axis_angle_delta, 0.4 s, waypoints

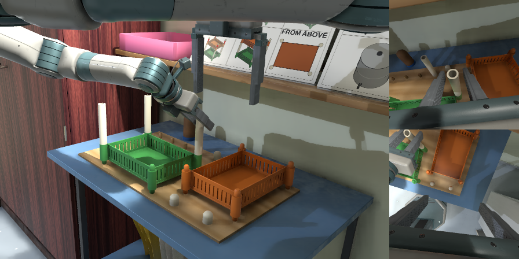R 483 -343 1094, 5 0 -100, -5 -100 0, 128. L 686 -170 935, 75 -14 -64, -18 -98 0, 45. Base. Camera -186 -693 1275, 80 50 -34, 55 -84 4

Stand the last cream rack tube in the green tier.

right position: 0.0 0.0 0.0
left position: -4.0 1.4 3.3
base: 0.0 0.0 0.0
